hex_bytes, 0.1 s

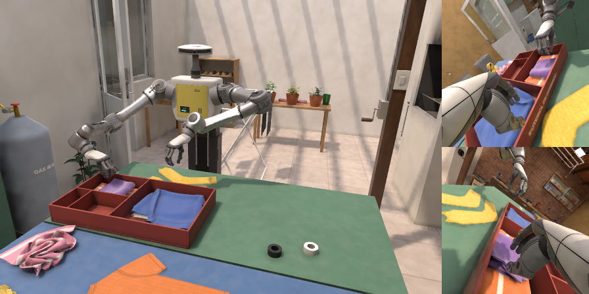R -572 694 1460, 26 96 -12, 87 -29 -41, 26, tips 15 30 134, 25 72 135, 6 72 135, -12 72 132. L -224 607 1445, -7 100 -7, 75 10 65, 34, tips 14 -26 134, 25 -76 135, 7 -76 135, -12 -77 132. Base. Camera 1595, 1 34 94, 100 -2 0

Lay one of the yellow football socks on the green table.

7F88047DF800800800BCE800800800800800800800800800800800800800800800800800800AA7800800800800800800800800800800800800800800800
